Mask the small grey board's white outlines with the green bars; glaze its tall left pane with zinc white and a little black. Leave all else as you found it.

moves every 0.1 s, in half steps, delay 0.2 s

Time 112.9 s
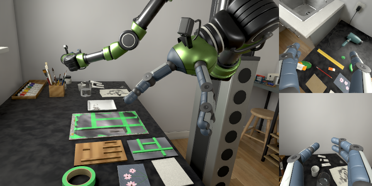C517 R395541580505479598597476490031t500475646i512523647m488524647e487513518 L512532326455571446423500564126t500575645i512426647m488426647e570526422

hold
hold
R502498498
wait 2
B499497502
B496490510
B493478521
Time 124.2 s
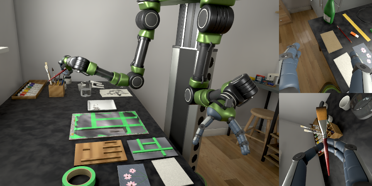C517 R382571567447559560565574484006t500488644i512511647m488511646e502578562 L568583385482571432403500525126t500575645i512426647m488426647e579577496

R584554481420514528500
R585562479421518526500
R585568479419520525500
R588572479420524524500
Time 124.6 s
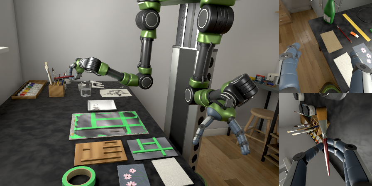C517 R396580563438571534550569448006t500488644i512511647m488511646e517578569 L568583385482571432403500525126t500575645i512426647m488426647e579577496

R588574479422528520500
R582572480429528517500
R575566480436528513500t500514494i500485493
R563556485450524509500
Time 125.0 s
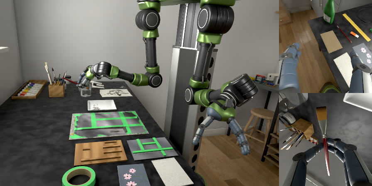C517 R410592558431572510533543416006t500488644i512511647m488511646e531575576 L568583385482571432403500525126t500575645i512426647m488426647e579577496

R549542488464518506500
R530528493477512503500
hold
R504504500
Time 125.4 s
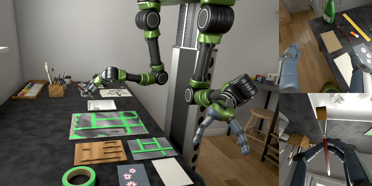C517 R420601556428569500519520404006t500488644i512511646m488511646e538573582 L568583385482571432403500525126t500575645i512426647m488426647e579577496

hold
hold
hold
hold
hold
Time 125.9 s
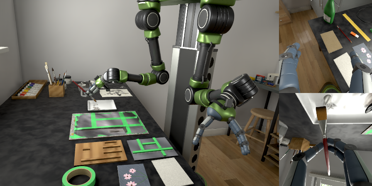C517 R421602555428569499518517403006t500488644i512511646m488511646e539572582 L568583385482571432403500525126t500575645i512426647m488426647e579577496

R500500500
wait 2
R497510501
R493520500
R493528500
R495530501
R499520502
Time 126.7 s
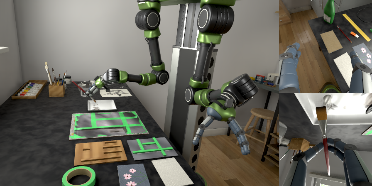C517 R420604555428569499518517403006t500488644i512511646m488511646e538573582 L568583385482571432403500525126t500575645i512426647m488426647e579577496

hold
R502504501
hold
hold
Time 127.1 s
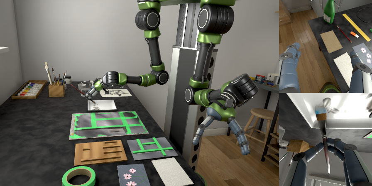C517 R419607555428569499518517403006t500488644i512510646m488512647e538573581 L568583385482571432403500525126t500575645i512426647m488426647e579577496

hold
R501484498
R501472491499500502500
R501468468
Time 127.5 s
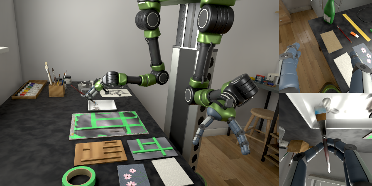C517 R419607555428569499518517403006t500488645i512510646m488512647e538573581 L568583385482571432403500525126t500575645i512426647m488426647e579577496

R503478441
R505488419
R506496405
R507502408
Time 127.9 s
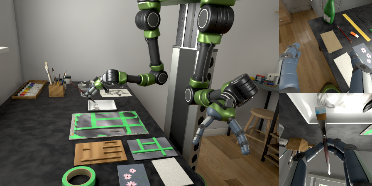C517 R420603549427568499517517403006t500488645i512510646m488512647e533574582 L568583385482571432403500525126t500575645i512426647m488426647e579577496

R506506417
R505514442
R504520467
R503520488
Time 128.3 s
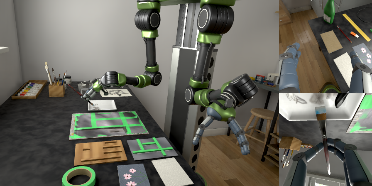C517 R421604535427568499517517403006t500488645i512510646m488512647e523576580 L568583385482571432403500525126t500575645i512426647m488426647e579577496

R502516497
R500510500
R500502500
R501490503
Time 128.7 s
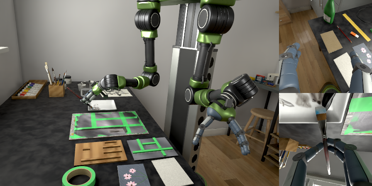C517 R421607532427568499517517403006t500488645i512510646m488512647e522576579 L568583385482571432403500525126t500575645i512426647m488426647e579577496

R500478507
R499474525
R497476547
R497486571
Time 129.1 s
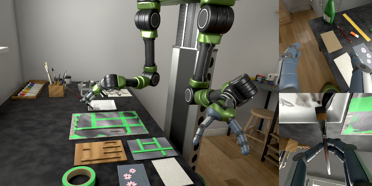C517 R421605532427569499518516403006t500488645i512510646m488512647e523576579 L568583385482571432403500525126t500575645i512426647m488426647e579577496

R496492584
R496496587
R497498582
R498498569
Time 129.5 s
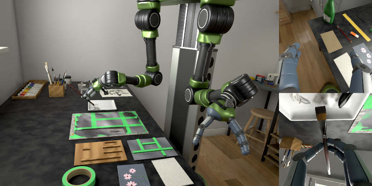C517 R420603543427569498518516403006t500488645i512510646m488512647e531575582 L568583385482571432403500525126t500575645i512426647m488426647e579577496

R498500553
R500500535
hold
R500500507
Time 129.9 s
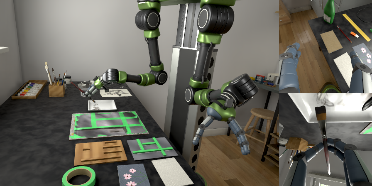C517 R419603554427569498518516403006t500488645i512510646m488512647e537573581 L568583385482571432403500525126t500575645i512426647m488426647e579577496

hold
hold
R501510498503502502500
R502518497506504501500
R502526497
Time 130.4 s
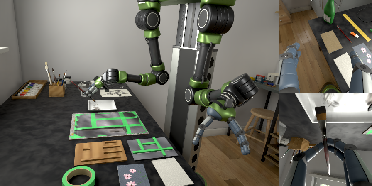C517 R419603555427569499517516403006t500488645i512510646m488512647e538573581 L568583385482571432403500525126t500575645i512426647m488426647e579577496

R501524498502504501500
R501518498
hold
hold
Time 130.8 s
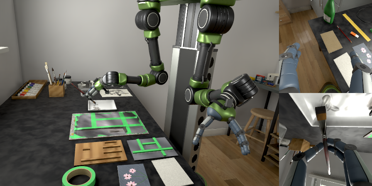C517 R419607555427568502515519403006t500488645i512510646m488512647e536573582 L568583385482571432403500525126t500575645i512426647m488426647e579577496

R501502503
hold
hold
hold
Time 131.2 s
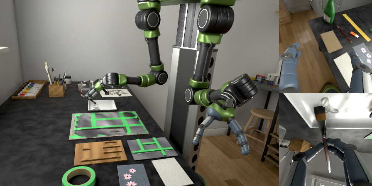C517 R419607555427568502515519403006t500488645i512510646m488512647e536573582 L568583385482571432403500525126t500575645i512426647m488426647e579577496

R501500498
hold
hold
R501500503
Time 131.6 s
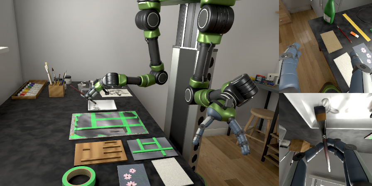C517 R419608555427568502515519403006t500488645i512510646m488512647e536573582 L568583385482571432403500525126t500575645i512426647m488426647e579577496

R500498504
R500498507
R501500503
R500496500
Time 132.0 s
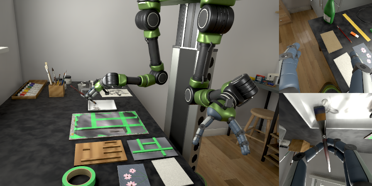C517 R419607555427568502515519403006t500488645i512510646m488512647e536573582 L568583385482571432403500525126t500575645i512426647m488426647e579577496

R501480498
R503460495
R516438482500496500500
R531426460498492499500
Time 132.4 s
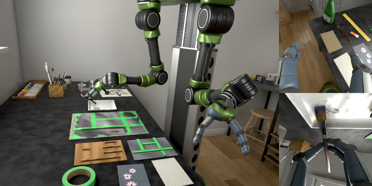C517 R419606555427568502515519403006t500488645i512510646m488512647e536573582 L568583385482571432403500525126t500575645i512426647m488426647e579577496

R557436427494484499500
R579456398492478498500
R594476377490472496500
R601486369490470496500
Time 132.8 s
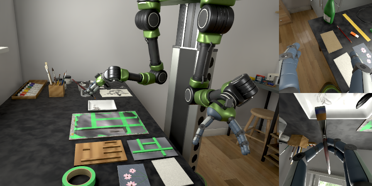C517 R425595547427568497520517404006t500488645i512510646m488512647e534572588 L568583385482571432403500525126t500575645i512426647m488426647e579577496

R602488363489468495500t500513495m500485494
R605490363489468495500
R605492363489468495500
R605492363489468495500
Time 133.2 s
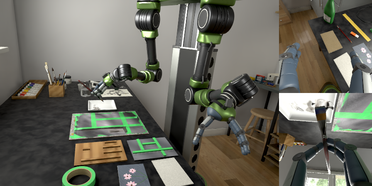C517 R441593525430569482536512407006t500488645i512510646m488511647e523573594 L568583385482571432403500525126t500575645i512426647m488426647e579577496

R603494362487468494500
R603494362487468494500
R605496363489468495500
R606498361489468495500
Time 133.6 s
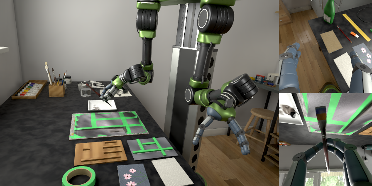C517 R458591502436569466552505415006t500487645i512510646m488511647e512576588 L568583385482571432403500525126t500575645i512426647m488426647e579577496

R606500361490468494500
R604500360490468494500
R603500362489468495500
R603502362489468495500
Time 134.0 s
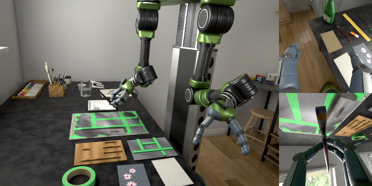C517 R475591479445568451566499425006t500487645i512510646m488511647e510578573 L568583385482571432403500525126t500575645i512426647m488426647e579577496

R603504362487468494500
R603506362487468494500
R603506362489468495500
R603506362489468495500
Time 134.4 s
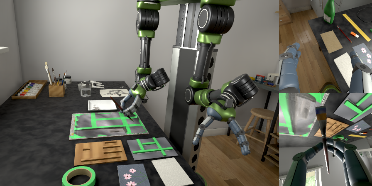C517 R492591456456565439578494437006t500487645i512510646m488511647e512578558 L568583385482571432403500525126t500575645i512426647m488426647e579577496

R601506365489468495500
R596508369489468495500
R585514383490472496500
R570522405490478496500
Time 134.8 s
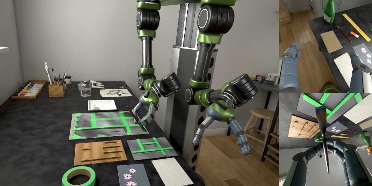C517 R509593433469562428587489452006t500487645i512510646m488511647e518575543 L568583385482571432403500525126t500575645i512426647m488426647e579577496

R548532438495486497500
R525538466497492498500
R511530486
hold
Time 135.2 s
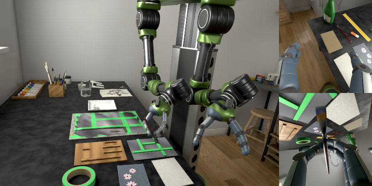C517 R521597418478560423592486463006t500487645i512510646m488511647e521572535 L568583385482571432403500525126t500575645i512426647m488426647e579577496

hold
hold
Rt500515494m500487494
hold
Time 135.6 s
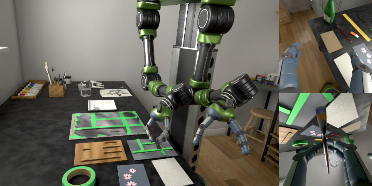C517 R521600417479560422592485464006t500487645i512510646m488511647e521572535 L568583385482571432403500525126t500575645i512426647m488426647e579577497

hold
hold
R500498504
hold
R500498504
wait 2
R501512503498498499500
R502526504498496496500
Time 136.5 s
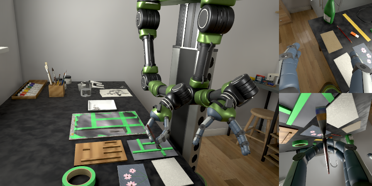C517 R521600417479560422592485464006t500487645i512510646m488511647e521572535 L568583385482571432403500525126t500575645i512426647m488426647e579577496

R501534505
R501532503
R502520497498498499500
R503510488
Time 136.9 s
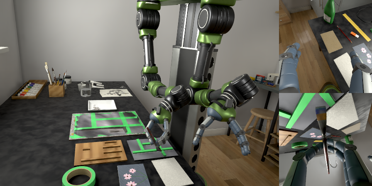C517 R522604417481559422592483465006t500487645i512510646m488511647e520573537 L568583385482571432403500525126t500575645i512426647m488426647e579577496

R506504483
R506502478
R506498478
R505498480
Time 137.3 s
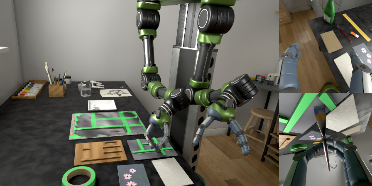C517 R522606415482559421593483466006t500487645i512510646m488511647e521572534 L568583385482571432403500525126t500575645i512426647m488426647e579577496

R494498487
R482498496
R466498498
R455498496
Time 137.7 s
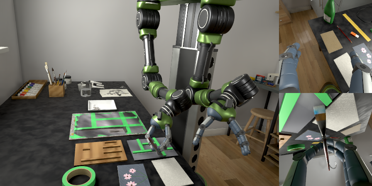C517 R522606412482559421593483466006t500487645i512510646m488511647e522571532 L568583385482571432403500525126t500575645i512426647m488426647e579577496

R448498494
R443498489
R441500490
R440498487
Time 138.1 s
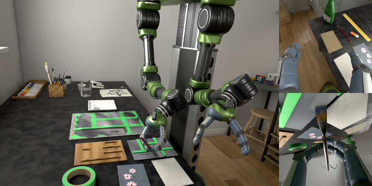C517 R515606411482559421593483466006t500487645i512510646m488511647e519571532 L568583385482571432403500525126t500575645i512426647m488426647e579577496

R440498487
R442498488
R448498489
R456496492499500502500
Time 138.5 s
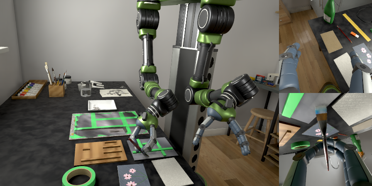C517 R505606408482559421593483466006t500487645i512510646m488511647e516571531 L568583385482571432403500525126t500575645i512426647m488426647e579577496

R470480496
R490466501
R528464512
R564474525
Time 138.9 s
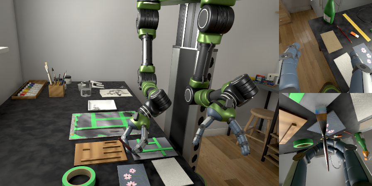C517 R499605407482559421593483466006t500487645i512510646m488511646e515571530 L568583385482571432403500525126t500575645i512426647m488426647e579577496

R593486536
R605494539
R599506537
R586518532
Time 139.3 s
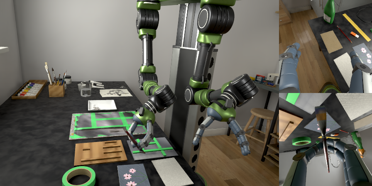C517 R509601410482559421593483466006t500487645i512510646m488511646e518572533 L568583385482571432403500525126t500575645i512426647m488426647e579577496

R556530523
R529534513
R508526510
R500514512
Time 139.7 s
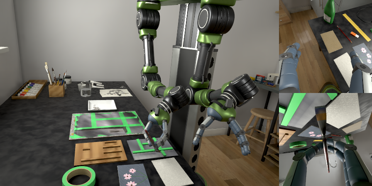C517 R522604415482559421593484466006t500487645i512510646m488511646e521572535 L568583385482571432403500525126t500575645i512426647m488426647e579577496

R498506515
R496506518
R490506513
R480508506
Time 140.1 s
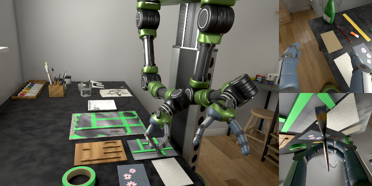C517 R522605416482558421593483466006t500487645i512510646m488511646e521573536 L568583385482571432403500525126t500575645i512426647m488426647e579577496

R466500494
R455500489
R447498487
R443498486
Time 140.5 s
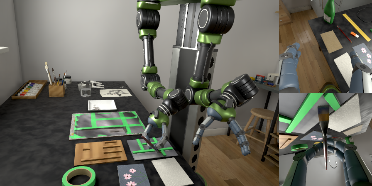C517 R518607416482559421593483466006t500487645i512511646m488510646e519573536 L568583385482571432403500525126t500575645i512426647m488426647e579577496

R441498485
R440498487
R442498488
R443498486
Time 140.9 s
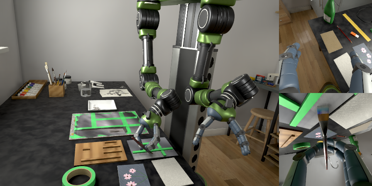C517 R509607413482559421593483466006t500487645i512511646m488510646e517573535 L568583385482571432403500525126t500575645i512426647m488426647e579577496

R448498489
R455494489
R468480495
R481460500
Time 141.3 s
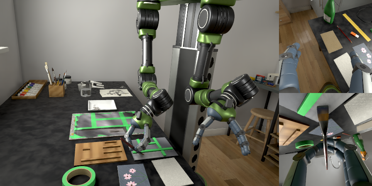C517 R500606411482559421593483466006t500487645i512511646m488510646e515573534 L568583385482571432403500525126t500575645i512426647m488426647e579577496

R482436515
R476422532
R457430567
R440444599t500516493m500488495
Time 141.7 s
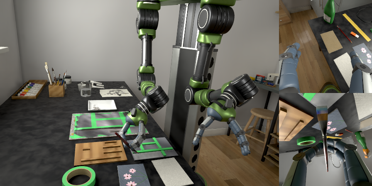C517 R496600411482559421593483466006t500487645i512510646m488510646e514573535 L568583385482571432403500525126t500575645i512426647m488426647e579577496

R427462627
R423470638
R421474644
R421476644
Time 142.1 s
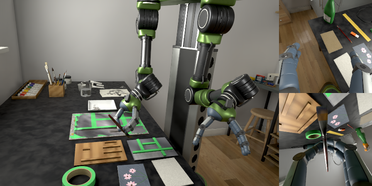C517 R486591427482559421593483466006t500487645i512510646m488510646e511577551 L568583385482571432403500525126t500575645i512426647m488426647e579577496

R421476644
R422476640
R428478629
R436480616
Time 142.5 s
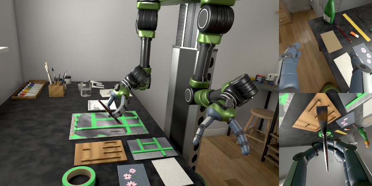C517 R473587450482559421593483467006t500487645i512510646m488510646e511578572 L568583385482571432403500525126t500575645i512426647m488426647e579577496

R450484594
R461488572
R476492544
hold
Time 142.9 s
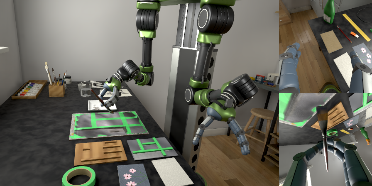C517 R463584468482559421593483467006t500487645i512510646m488510646e517576584 L568583385482571432403500525126t500575645i512426647m488426647e579577496

R498498508
hold
hold
hold
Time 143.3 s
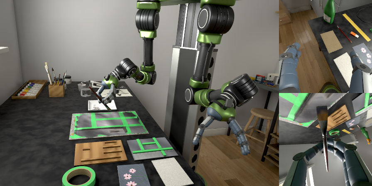C517 R461584472482559421593483466006t500487645i512510646m488510646e519576585 L568583385482571432403500525126t500575645i512426647m488426647e579577496

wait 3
R500500500
hold
hold
R486494515505500508500
R469486532511500516500
R446478554521500527500
R427472570529502537500
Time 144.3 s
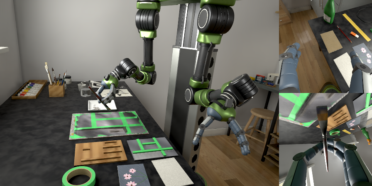C517 R459583474480560422593487466006t500487645i512510646m488510646e519576586 L568583385482571432403500525126t500575645i512426647m488426647e579577496

R408466585538504545500
R396462598548506548500
R386458606556508551500
R381456610563510550500
